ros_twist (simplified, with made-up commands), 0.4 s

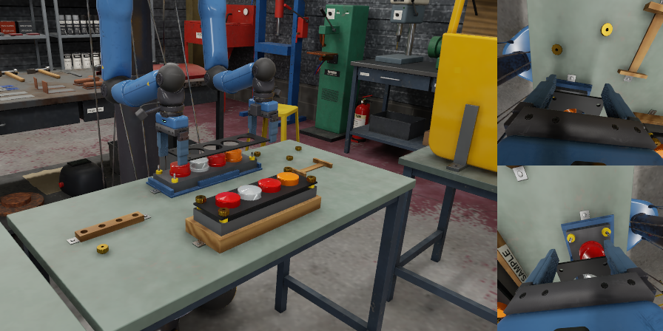R 335 -271 106, 0 -1 -100, -98 21 0, 87. L 411 85 103, 1 2 -100, 98 -21 0, 86. Base. Camera 1170 -1112 525, -52 77 -35, 82 57 3

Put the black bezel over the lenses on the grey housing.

right_twist: {linear: {x: -0.058, y: -0.071, z: 0.000}, angular: {x: 0.00, y: 0.00, z: 0.02}}
right_gripper: {position: 0.087}
left_twist: {linear: {x: -0.062, y: -0.070, z: -0.002}, angular: {x: 0.00, y: -0.01, z: 0.02}}
left_gripper: {position: 0.086}
cmd_vel: {linear: {x: 0.000, y: 0.000}, angular: {z: 0.000}}
